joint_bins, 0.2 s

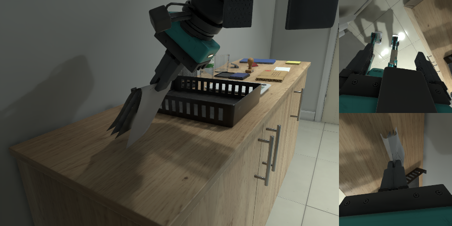R joints 97 62 -112 123 -132 88 21, 454 -341 881, 43 -44 -78, 56 -55 62, 4. L joints 94 0 -77 83 92 -103 84, 403 -76 993, 0 0 -100, 0 -100 0, 94. Torso joints 142. Camera 521 124 987, -17 -93 -34, -98 19 -3

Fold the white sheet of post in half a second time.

113 117 118 136 96 141 156 17 128 128 128 128 128 128 128 255 128
